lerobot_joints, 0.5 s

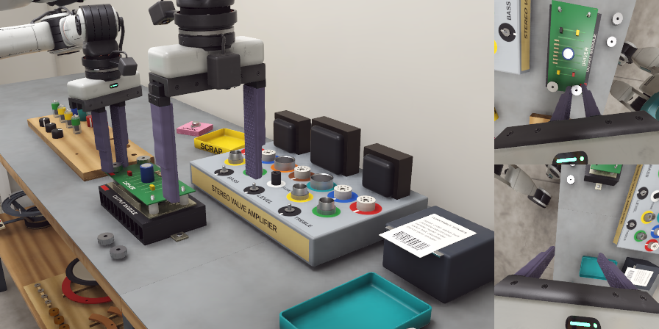R joints 125 30 -118 77 -59 89 -76, 524 -202 1016, 0 0 -100, 91 42 0, 108. L joints 89 48 -78 122 95 -100 -154, 372 180 906, 0 0 -100, -74 -67 0, 24. Torso joints 290. Camera 467 -850 1288, 14 92 -36, 99 -16 -3
{"right_j1.pos": 125.5, "right_j2.pos": 29.5, "right_j3.pos": -118.2, "right_j4.pos": 76.8, "right_j5.pos": -58.6, "right_j6.pos": 89.5, "right_j7.pos": -75.5, "right_grip.pos": 84, "left_j1.pos": 88.6, "left_j2.pos": 48.1, "left_j3.pos": -78.3, "left_j4.pos": 121.8, "left_j5.pos": 95.0, "left_j6.pos": -99.6, "left_j7.pos": -153.7, "left_grip.pos": 19, "t1.pos": 290.5}

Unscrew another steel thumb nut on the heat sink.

{"right_j1.pos": 125.7, "right_j2.pos": 29.4, "right_j3.pos": -118.7, "right_j4.pos": 76.7, "right_j5.pos": -58.2, "right_j6.pos": 89.3, "right_j7.pos": -75.7, "right_grip.pos": 84, "left_j1.pos": 90.5, "left_j2.pos": 48.4, "left_j3.pos": -80.4, "left_j4.pos": 121.8, "left_j5.pos": 95.4, "left_j6.pos": -98.1, "left_j7.pos": -87.4, "left_grip.pos": 0, "t1.pos": 290.2}
